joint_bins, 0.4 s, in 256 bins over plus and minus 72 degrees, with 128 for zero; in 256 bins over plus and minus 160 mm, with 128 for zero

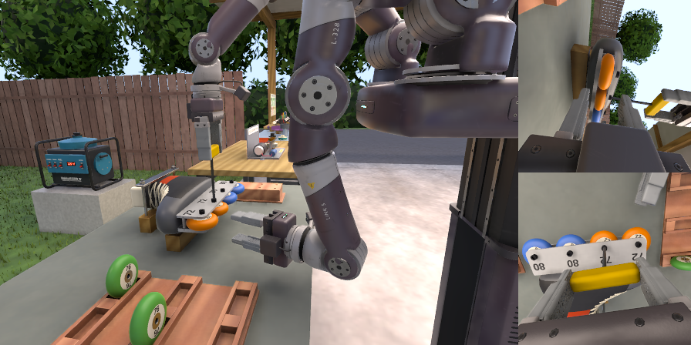R joints -27 42 24 70 1 44 21, 487 31 236, -1 0 -100, -10 100 1, 84. L joints 4 76 84 40 -24 -107 82, 394 126 90, 95 -32 0, 0 0 100, 42. Torso joints 878. Base. Camera 226 653 353, 22 -94 -25, -98 -22 -2

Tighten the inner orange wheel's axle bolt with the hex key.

128 130 128 127 129 127 143 200 128 128 128 128 128 128 128 114 128 128 128 128
